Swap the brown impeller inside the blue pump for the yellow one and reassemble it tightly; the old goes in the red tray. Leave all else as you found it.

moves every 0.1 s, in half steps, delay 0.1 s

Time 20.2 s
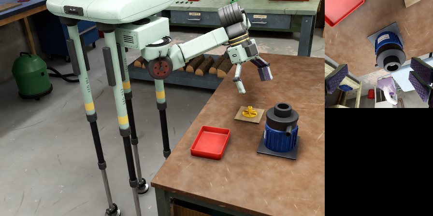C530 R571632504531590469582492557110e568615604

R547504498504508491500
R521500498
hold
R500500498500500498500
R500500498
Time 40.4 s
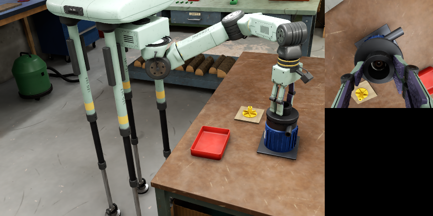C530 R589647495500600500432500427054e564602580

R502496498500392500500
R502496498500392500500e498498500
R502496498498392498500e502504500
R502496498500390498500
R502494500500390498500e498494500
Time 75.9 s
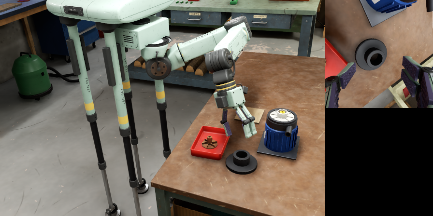C530 R548663479522590462559457432086e568610586

hold
hold
hold
R500500500
R500502498502500500495
R506510489513500507500
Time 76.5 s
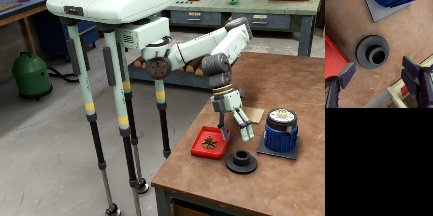C530 R547665478522590462560456433086e568611585

R514520481526500514490
R516526475533500519500
R511526478536500522493
R508530483536500522500
R507534487533502519500
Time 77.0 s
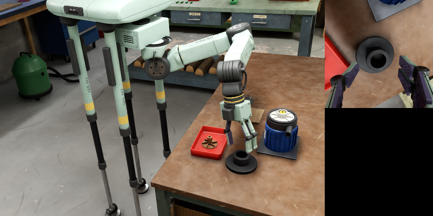C530 R550670473507599487565486425071e567614567

R506534493520500510500
R500532498507500504500
R500530502
R500526502498500500460
R500516500498500500460
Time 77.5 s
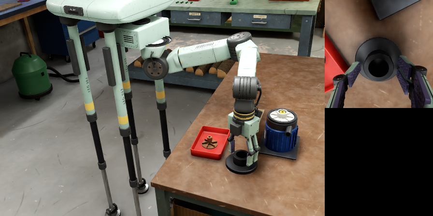C530 R551679472500600500565500424070e566619561

R500506500500500498460
R500500500500500498460
R500500500500500500460
R500500500500500500490
R500500500500500500490
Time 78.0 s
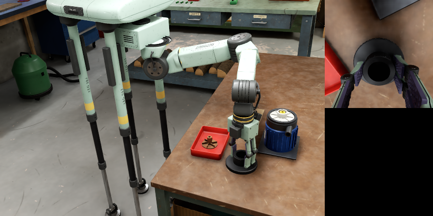C530 R551681472500600500565500424054e566619561

R500500500500500500490
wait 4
R500480500500498500500
R502458500500494500500
R506434501500488500500
R509414506500482500500
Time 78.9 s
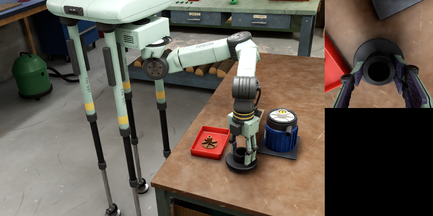C530 R551675472500600500567500426054e565615562

R516408512500478500500
R527406516500472500500e491462514
R538414522500468500500
R549422529500468500500
R560434535502468500500
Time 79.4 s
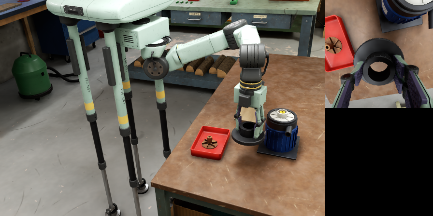C530 R559650477500600499584499445054e563603567

R569446541502468500500
R576462545500468500500
R580476548500470500500
R580492546500474500500
R571508540500480498500
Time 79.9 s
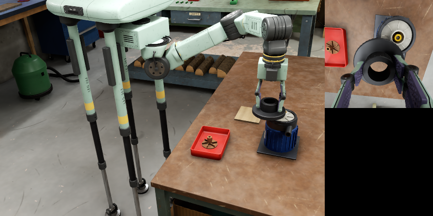C530 R579639489499600500596500473054e563600575

R553518532500486498500
R529520518500492500500
R513512507
hold
hold
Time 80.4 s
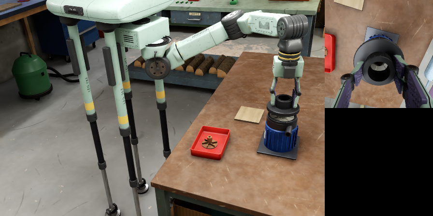C530 R589642494500600500598500482054e564601579

hold
hold
R498508500
R498516500
R500518502
R500518502
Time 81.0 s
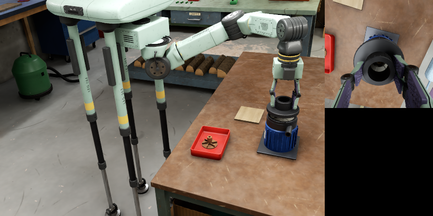C530 R589645494500600500598500482054e565602579

R500520500
R500520500
R500514500
hold
hold
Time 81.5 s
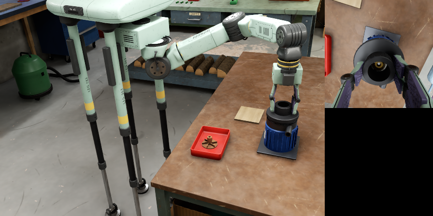C530 R589648494500600500598500482054e565604580

R500506500500534500500
R500506500500570500500
R500506500500594500500
R500506500500608500500e511528498
R500506500500618500500
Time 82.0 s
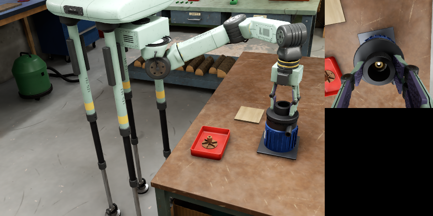C530 R589649494500600500567500425054e567608580

R500506500500618500500
R500506498500620500500
R500506498500618500500
R500506498500618500500
R500506498500620500500
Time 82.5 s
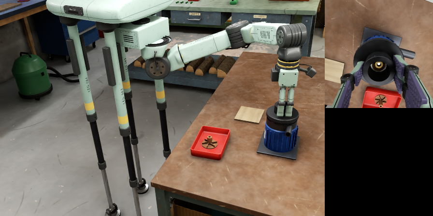C530 R589649494500600500463500407054e568613579

R500506498500620500500e499500504
R500506498500620500500
R500506498500618500500
R500506498500616500500e502508500
R500506498500618500500e497492504
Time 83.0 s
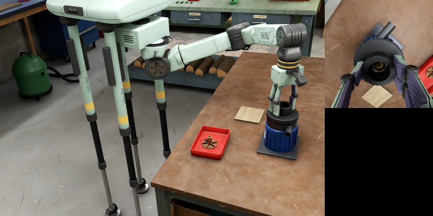C530 R589649494500600500400500492054e569614578

R500506498500620500500
R500506498500618500500
R500506498500618500500e500500502
R500506498500618500500e497492505
R500506500500616500500
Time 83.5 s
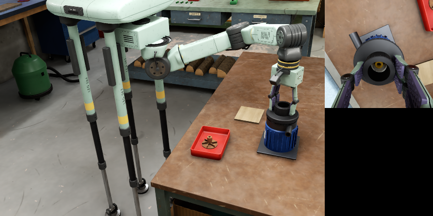C530 R589649494500600500449500586054e568612579

R500506500500620500500
R498506500500618500500e502502502
R498506500500620500500e499494504
R500506500500618500500
R500506500500604500500
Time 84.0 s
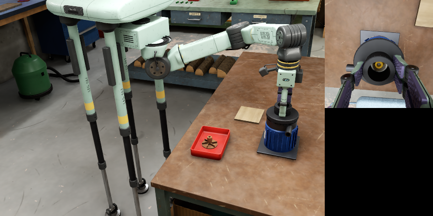C530 R589649494500600500555500584054e569613579

R500506500500582500500
R500506500500548500500
hold
hold
hold
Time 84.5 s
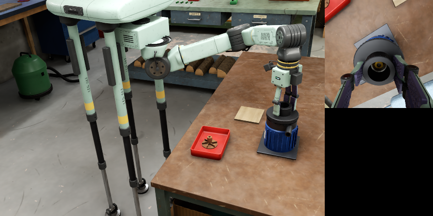C530 R589649494500600500582500557054e569615579

R500506500500500500512
hold
hold
hold
hold
hold
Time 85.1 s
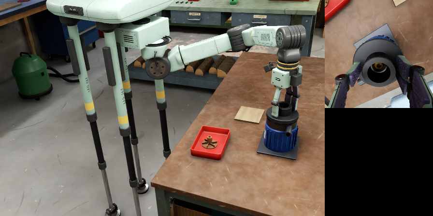C530 R589650494500600500582500557066e569615579

R500500500500482500500
R500500500500450500500
R500498500500422500500
R500498500500400500500
R500500500500388502500
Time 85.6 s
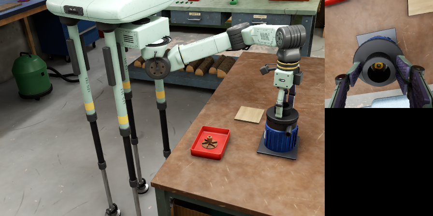C530 R589650494501600500540500592066e568613579

R500500500500386502500
R500498500500382500500
R500498500500384500500
R500500500500386500500
R500500500500384500500e489474504
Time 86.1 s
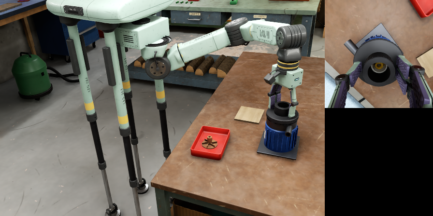C530 R589650494500600500436500577066e567608580

R500500500500384500500
R500498500500382500500
R500498500500382500500
R500500500498384500500e500496502
R500500500498386500500
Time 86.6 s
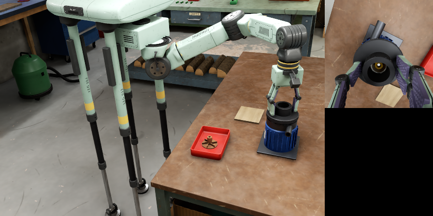C530 R589649494500600500403500477066e565603580

R500500500500384500500e502504500
R500498500500384500500e502506498
R500500500500386500500
R500500500500384500500e500502498
R498498500500386500500
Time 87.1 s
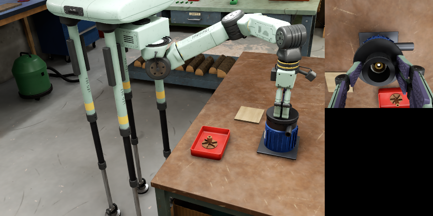C530 R589649494501600500477500403066e565603580

R500500500500386502500e500500500
R500498500500384500500e502504500
R500500500500384500500
R500500500500386500500e502504500
R500498500500392500500
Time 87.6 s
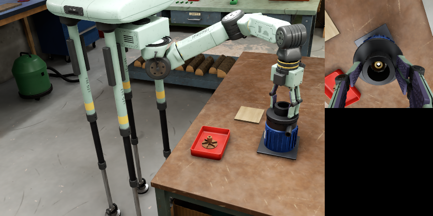C530 R589649494500600500577500436066e565603580

R500500500500408500500
R500500500500436500500
R500500500500470500500
hold
hold
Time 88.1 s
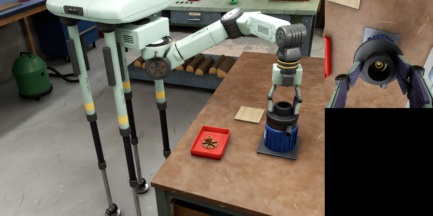C530 R589649494500600500598500479066e564601580

hold
R500500500500500500460
R500500500500500500460
R500500500500500500460
R500500500500500500460
R500500500500500500460
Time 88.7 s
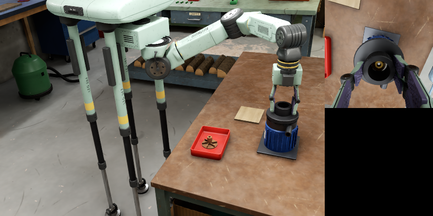C530 R589649494500600500598500479054e564601580

R500500500498500500490
R500500500500518500490
R500500500500550500490
R500500500500580500500
R500500500500604500500
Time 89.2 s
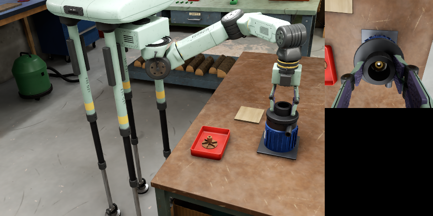C530 R589649494500600500584500446053e565603580

R500500500500612500500
R500500500500618500500e513530497
R502500500500616500500
R502500498500618500500
R500500498500618500500
